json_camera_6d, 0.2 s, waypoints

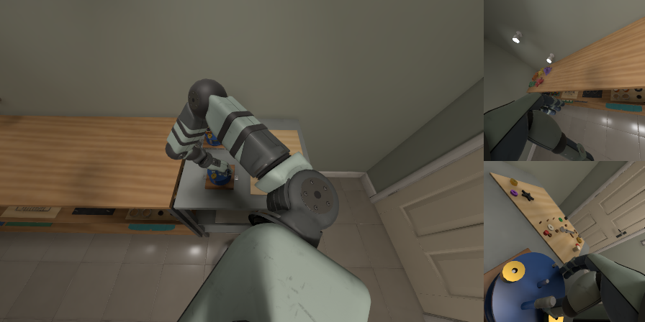R -92 54 745, 0 57 82, 100 1 -1, 50, tips 15 6 105, 20 68 105, 5 68 105, -8 34 55. L -533 201 238, 0 57 82, 81 48 -33, 81, tips 13 10 103, 18 -89 104, 3 -89 105, -11 -90 102. Base. Head -54 55. Camera 734, 0 -57 -82
{"right": {"position": [-0.092, 0.054, 0.745], "rotation": [0.014, -0.823, 0.568, 1.000, 0.012, -0.006], "gripper": 0.050, "thumb": [0.015, 0.006, 0.105], "index": [0.020, 0.068, 0.105], "middle": [0.005, 0.068, 0.105], "ring": [-0.008, 0.034, 0.055]}, "left": {"position": [-0.533, 0.201, 0.238], "rotation": [0.586, -0.664, 0.464, 0.810, 0.482, -0.334], "gripper": 0.081, "thumb": [0.013, 0.010, 0.103], "index": [0.018, -0.089, 0.104], "middle": [0.003, -0.089, 0.105], "ring": [-0.011, -0.090, 0.102]}, "base": [0.000, 0.000, 0.000], "head": [-0.945, 0.961]}

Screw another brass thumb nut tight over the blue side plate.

{"right": {"position": [-0.080, 0.067, 0.736], "rotation": [0.014, -0.824, 0.567, 1.000, 0.013, -0.006], "gripper": 0.046, "thumb": [0.014, 0.010, 0.105], "index": [0.020, 0.068, 0.105], "middle": [0.005, 0.068, 0.105], "ring": [-0.008, 0.034, 0.055]}, "left": {"position": [-0.532, 0.201, 0.237], "rotation": [0.586, -0.664, 0.464, 0.810, 0.482, -0.334], "gripper": 0.081, "thumb": [0.013, 0.010, 0.103], "index": [0.018, -0.089, 0.104], "middle": [0.003, -0.089, 0.105], "ring": [-0.011, -0.090, 0.102]}, "base": [0.000, 0.000, 0.000], "head": [-0.944, 0.961]}
